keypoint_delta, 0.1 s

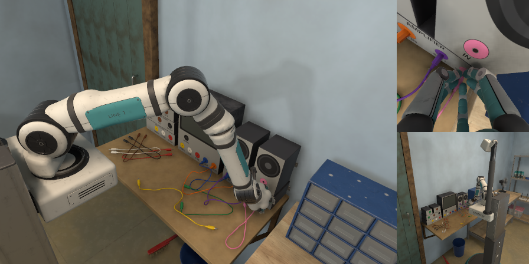R 316 791 726, 47 72 51, 56 21 -80, 17, tips 0 -16 147, 15 -5 147, 9 13 147, -11 14 147, -17 -6 147. Base. Camera 853, 4 55 83, 100 -7 0

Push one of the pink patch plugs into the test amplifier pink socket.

R503500502502502497497500504t500500500i500500500m500500500r497477490l511520489 B500500500
